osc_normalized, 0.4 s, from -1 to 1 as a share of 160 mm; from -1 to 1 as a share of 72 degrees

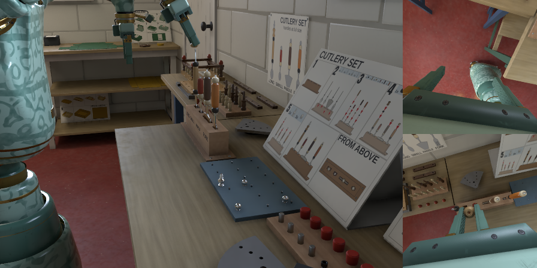R 553 -3 277, 45 -2 -89, -1 -100 1, 22. L 387 317 190, 0 0 -100, 0 -100 0, 110. Base. Camera 295 -1134 402, 22 92 -33, 97 -24 -1

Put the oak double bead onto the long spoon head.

[-0.049, 0.257, 0.010, -0.003, -0.004, 0.007, 1.00, 0.000, 0.000, 0.000, 0.000, 0.000, 0.000, -1.00, 0.000, 0.000, 0.000]
